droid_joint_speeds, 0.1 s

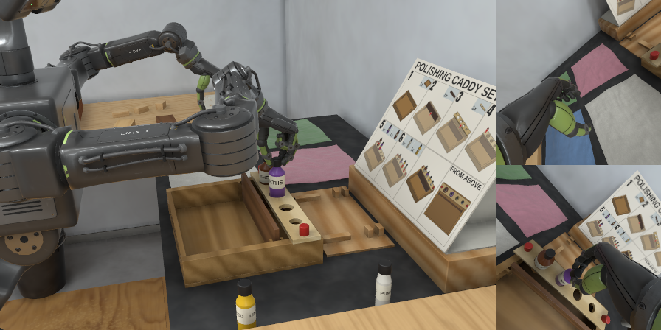R joints 94 15 -87 96 60 -79 69, 515 45 155, 0 0 -100, 97 24 0, 14, tips 14 31 124, 23 60 125, 6 60 125, -10 43 56, -22 42 51. L joints 89 87 -74 114 -101 71 -151, 440 407 189, -1 0 -100, -100 0 1, 65, tips 15 -7 124, 21 -87 125, 4 -87 125, -13 -87 122, -28 -90 109. Torso joints 374. Base. Camera 244 -988 591, 18 91 -39, 98 -21 -5

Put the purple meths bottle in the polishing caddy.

[-0.04, -0.02, -0.02, 0.00, -0.04, 0.02, 0.02, 1.00, 0.000, 0.000, 0.000, 0.000, 0.000, 0.000, 0.000, 0.000, 0.000, 0.000, 0.000, 0.000, 0.000, 0.000, 0.000, 0.00, 0.00, 0.00, 0.00, 0.00, 0.00, 0.00, 0.32, 0.000, 0.000, 0.000, 0.000, 0.000, 0.000, 0.000, 0.000, 0.000, 0.000, 0.000, 0.000, 0.000, 0.000, 0.000, 0.000, 0.000, 0.000, 0.00]
